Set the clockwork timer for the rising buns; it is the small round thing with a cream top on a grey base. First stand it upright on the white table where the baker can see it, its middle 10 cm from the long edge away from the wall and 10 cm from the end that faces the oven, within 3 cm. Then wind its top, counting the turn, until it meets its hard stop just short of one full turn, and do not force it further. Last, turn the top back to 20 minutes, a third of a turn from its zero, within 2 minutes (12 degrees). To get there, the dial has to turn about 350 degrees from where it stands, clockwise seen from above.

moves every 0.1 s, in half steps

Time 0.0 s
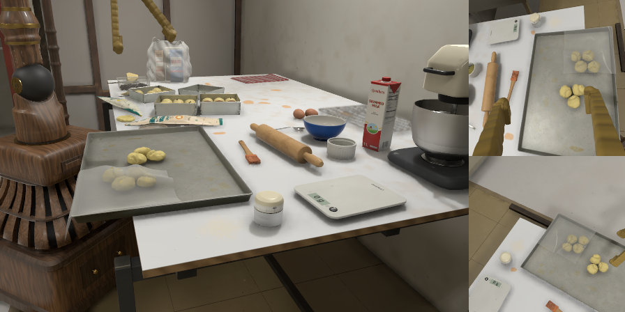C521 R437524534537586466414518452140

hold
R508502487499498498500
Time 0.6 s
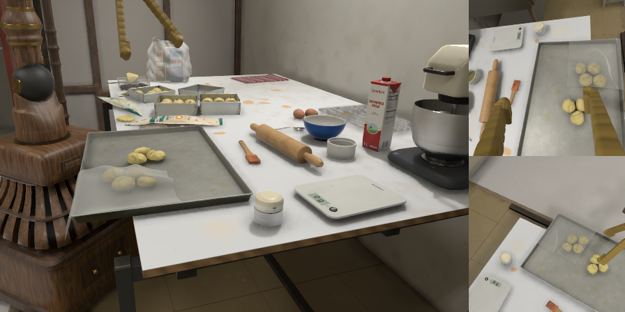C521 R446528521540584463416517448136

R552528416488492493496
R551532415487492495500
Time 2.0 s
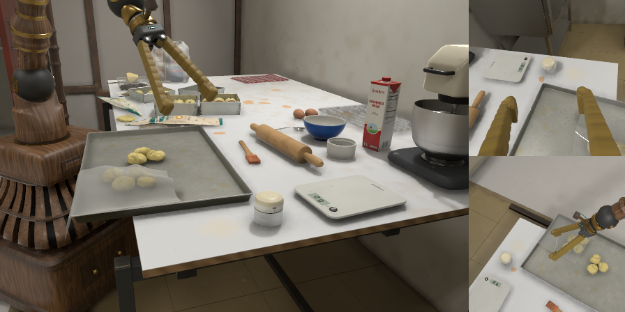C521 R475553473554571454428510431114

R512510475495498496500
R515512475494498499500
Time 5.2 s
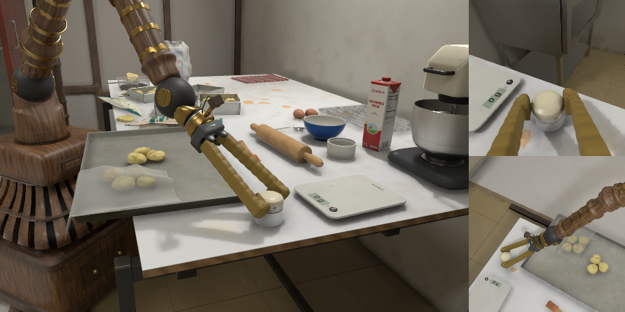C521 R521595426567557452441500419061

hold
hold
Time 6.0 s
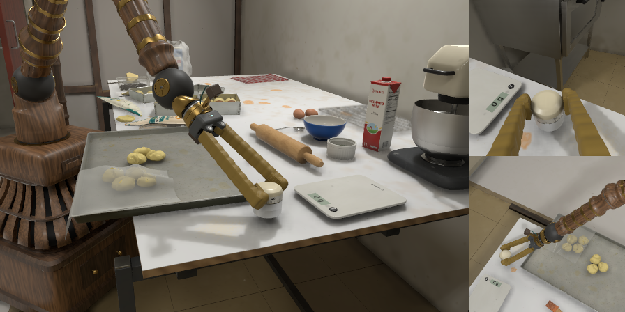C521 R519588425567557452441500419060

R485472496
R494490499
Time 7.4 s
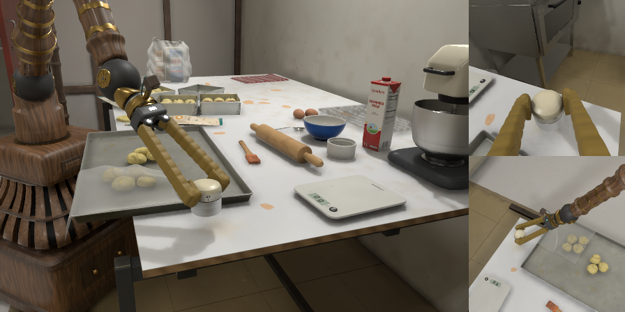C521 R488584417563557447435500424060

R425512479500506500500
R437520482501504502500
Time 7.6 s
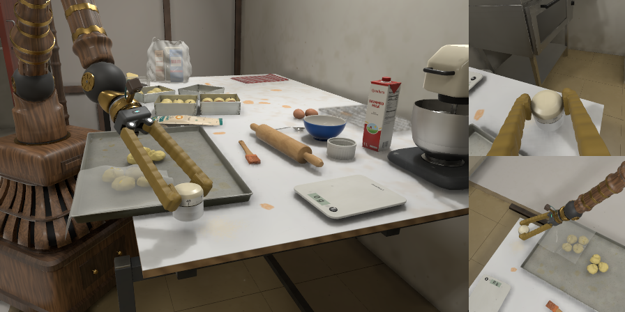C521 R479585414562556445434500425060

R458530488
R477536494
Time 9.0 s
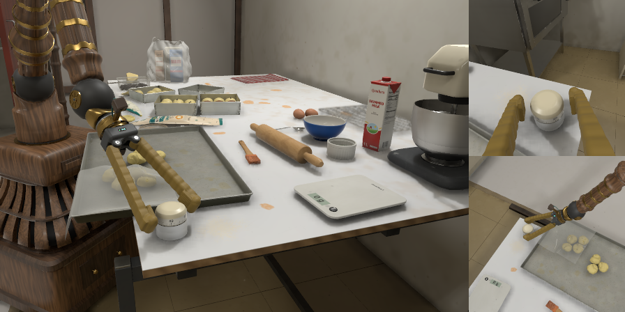C521 R470595412560557444432500427086

R498496501512510518500
R498492501519514524500
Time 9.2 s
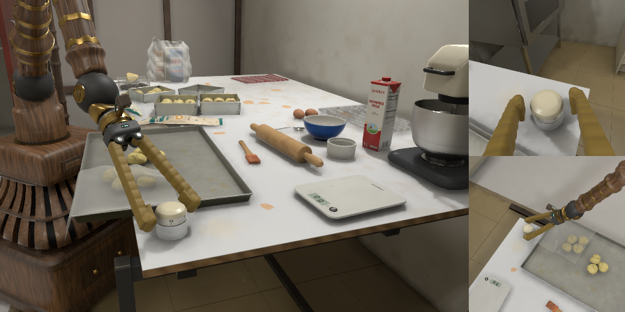C521 R470595412557561444431499428086

R499494503523516526500
R497494499524518525500
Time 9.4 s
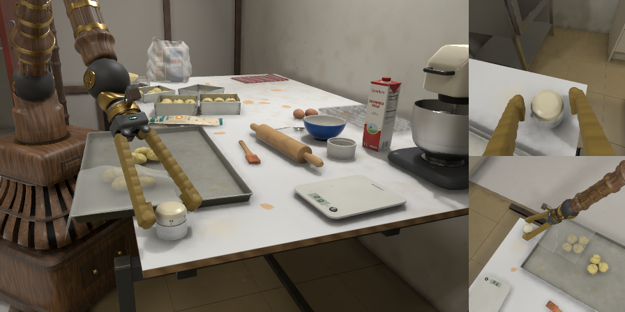C521 R470594412545572447426498433086

R497496502526516524500
R497496502527516522500
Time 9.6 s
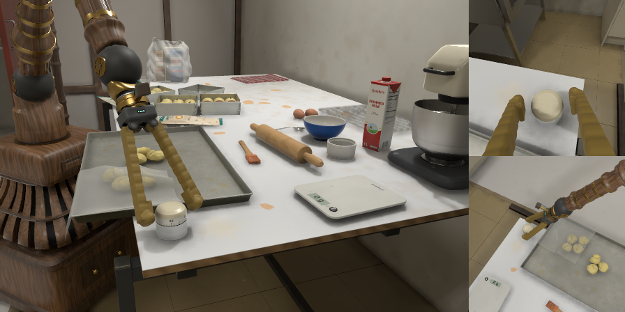C521 R470594412538578451423497436086

R497496499527516522500
R497498499528516520500
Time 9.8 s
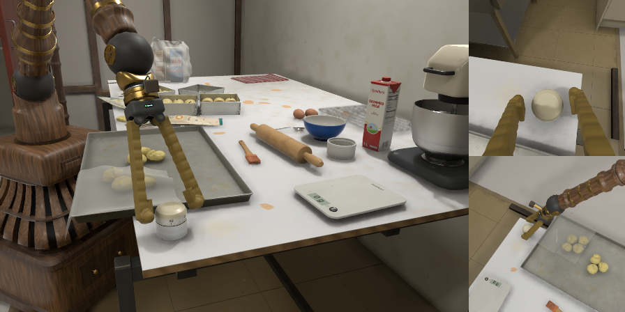C521 R469593412526587459419497442086

R497500502530514518497
R498500504530514518500
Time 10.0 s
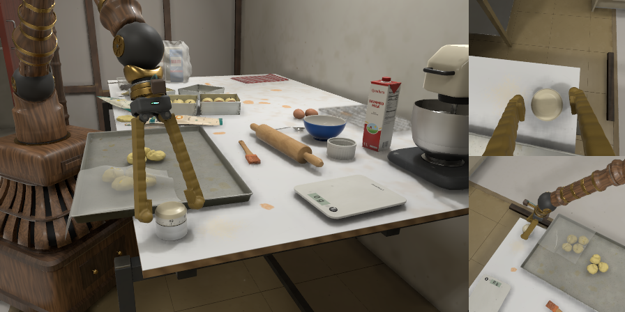C521 R469593413518593468416498446086

R498502504531514517492
R498502504530512516500
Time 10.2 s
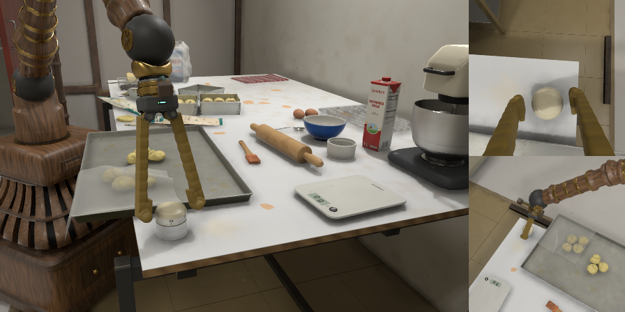C521 R469593413511597478413498451084

R498502504531510513492
R499500503528510512500
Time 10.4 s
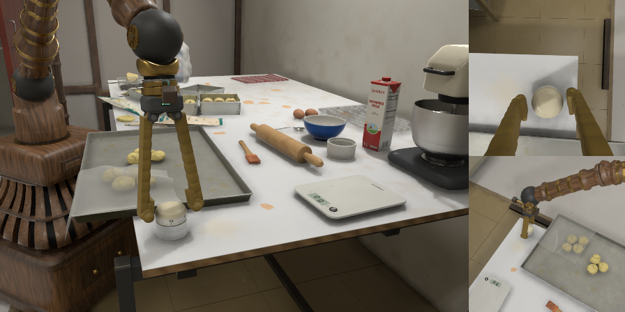C521 R469593413506599486412499453077

R498500501524508510500
hold
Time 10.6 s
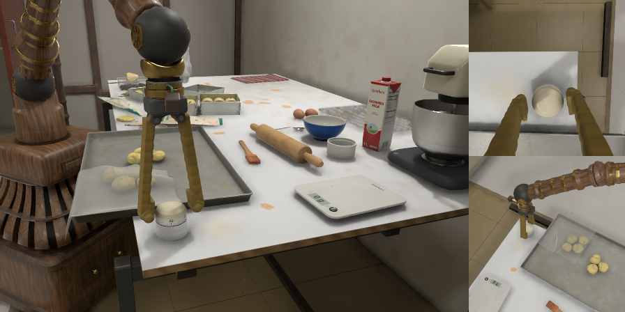C521 R469593414501600498410500457076

hold
R499500503502500499500
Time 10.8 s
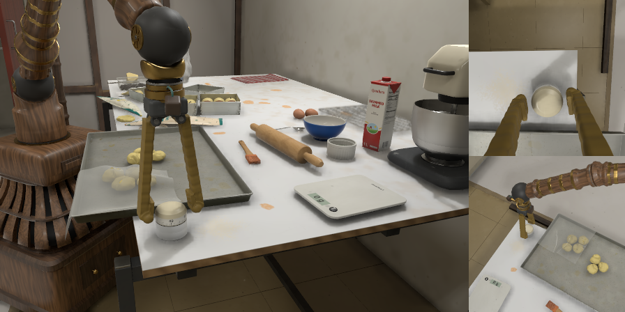C521 R469593414500600499410500457076

hold
R500500500500500500500
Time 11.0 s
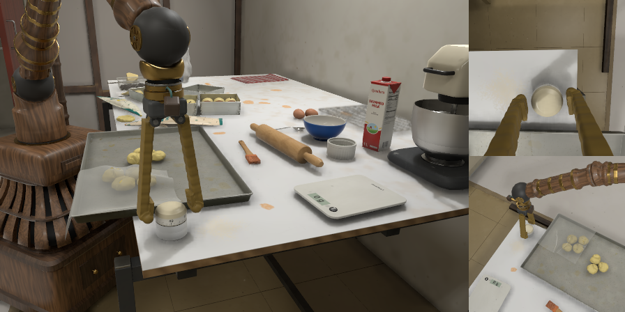C521 R469594414501600500410501457076

hold
hold
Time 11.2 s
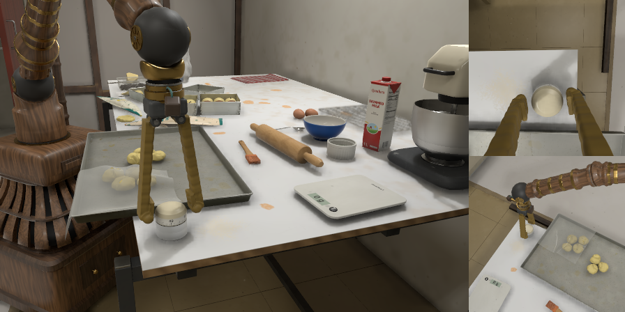C521 R469594414501600500410500457076

R497500499501500502471
hold
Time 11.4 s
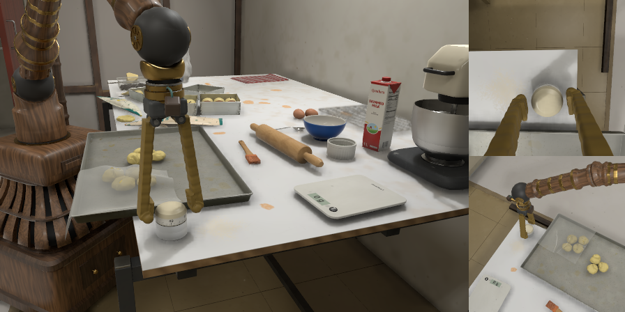C521 R468594414500600500410500457076

hold
hold
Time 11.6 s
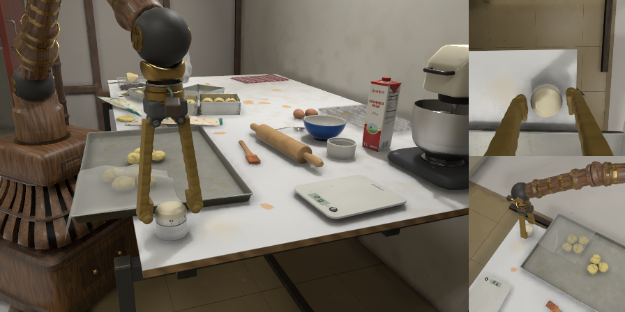C521 R468594414500600500410500457076

hold
hold
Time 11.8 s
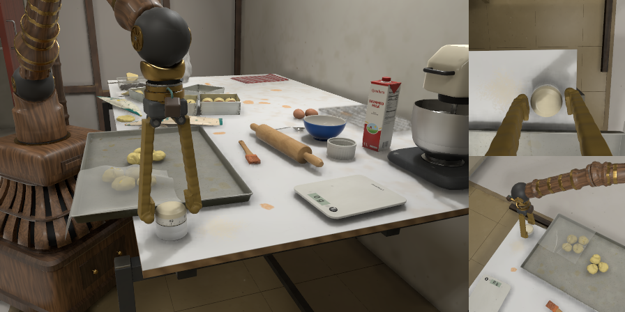C521 R468594414500600500410500457066

hold
hold
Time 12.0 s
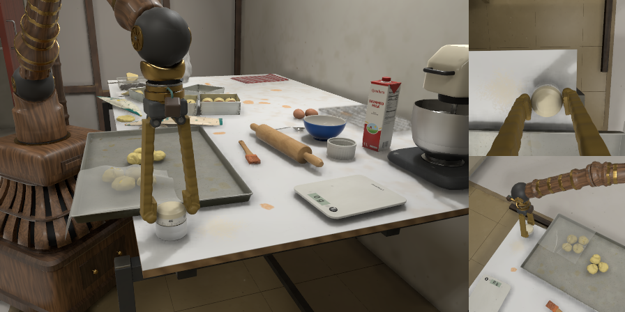C521 R468594414500600500410500457061

hold
hold
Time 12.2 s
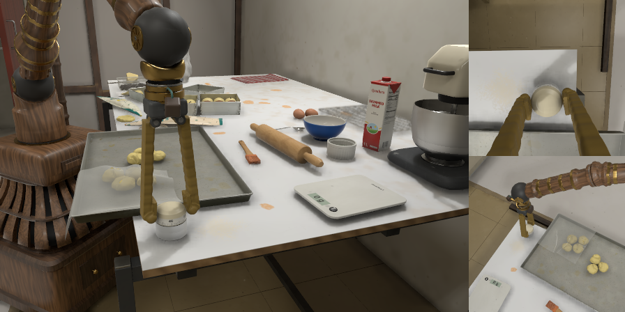C521 R468594414500600500410500457060

R500502500
R500512500
R500522500500504500500
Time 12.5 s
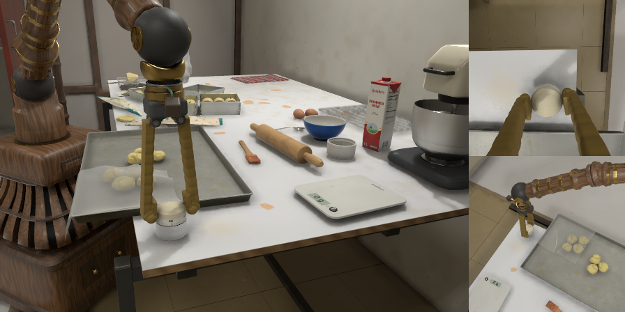C521 R468594414500600500410500457060

R500524500500522500500
R500524500500544500500
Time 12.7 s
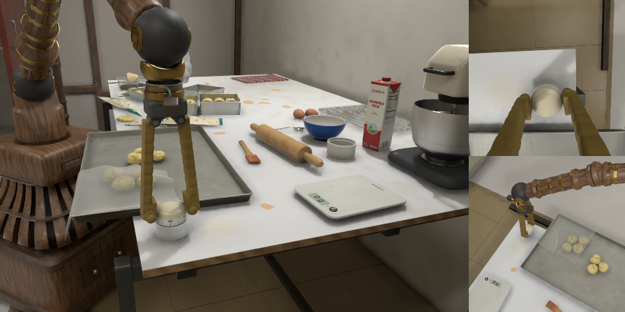C521 R468594414500600500407500463060

R500524500500566500500
R500524500500582500500
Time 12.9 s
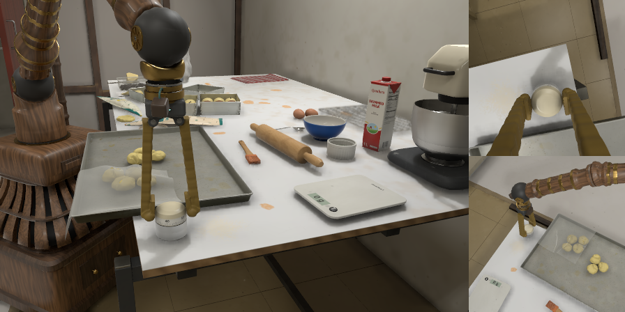C521 R468594414500600500401500486060

R500524500500588500500
R500524500500590500500
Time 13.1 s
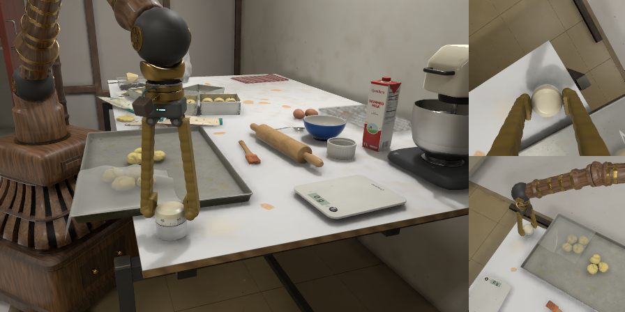C521 R468594414500600500401500510060

R500524500501590502500
R500524500501590502500
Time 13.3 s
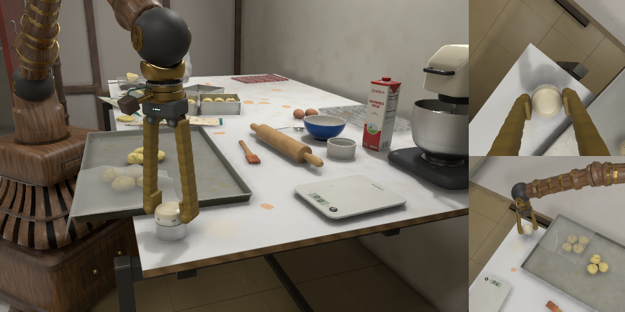C521 R468594414500600500410500543060

R500524500500590500500
R498524501500590500500
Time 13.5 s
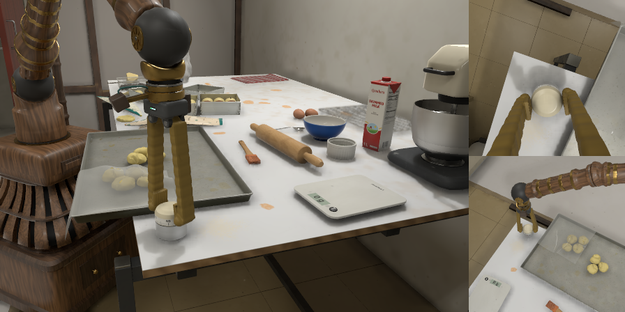C521 R469594414500600500435500576060

R498524501500592500500
R498524501500592500500
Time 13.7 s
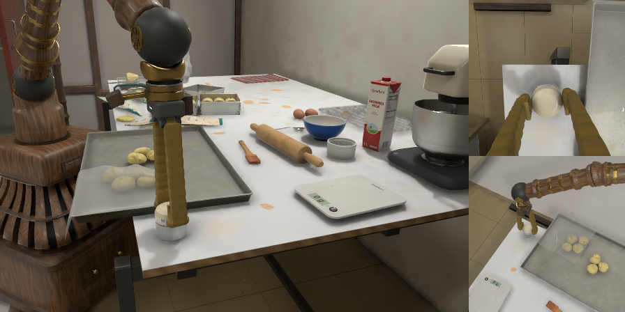C521 R469594414500600500464500593060

R498524501500590500500
R498524501500590500500
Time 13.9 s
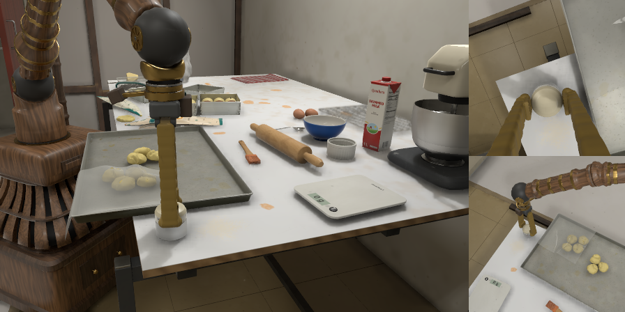C521 R469594413500600500496500600060

R498524501500590500500
R498524501501590502500
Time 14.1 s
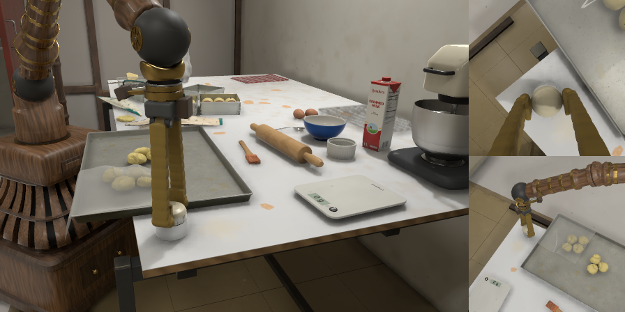C521 R469594413500600500521500598060

R499524503501590502500
R499524503500590500500
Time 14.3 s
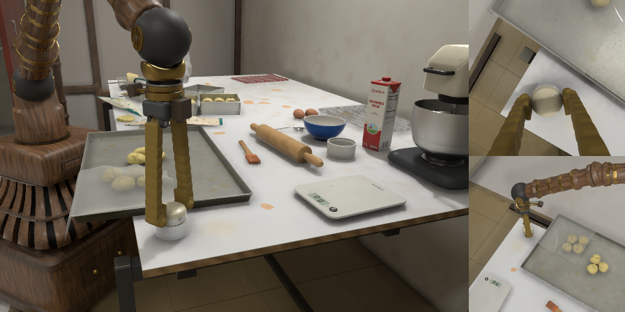C521 R469594413500600500559500581060

R499524503500590500500
R499524503502590499500
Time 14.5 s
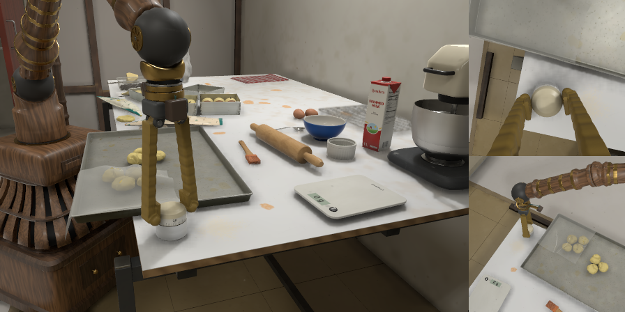C521 R468594413500600500582500557060

R499524503502592499500
R499524503502592499500
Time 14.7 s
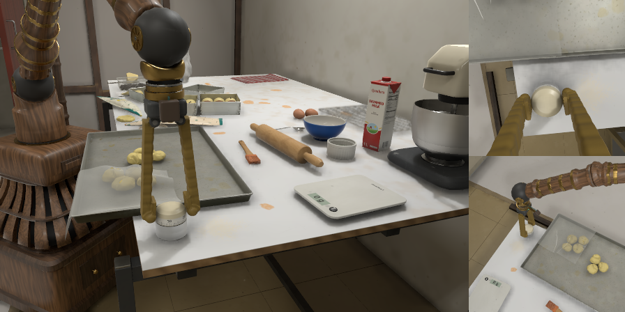C521 R468594413500600500594500534060

R499524503502590499500
R499522503502590499500
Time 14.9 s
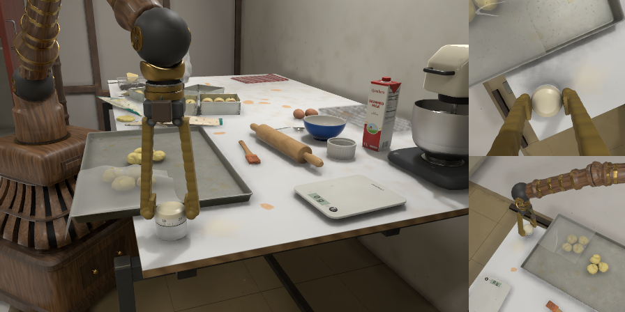C521 R468594413500600500600500501060

R499522503500590500500
R499522503500590500500
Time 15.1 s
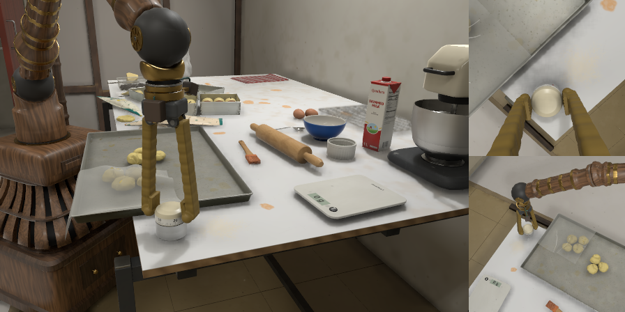C521 R468594413500600500595500468060

R499522503500590500500
R501522502502590499500
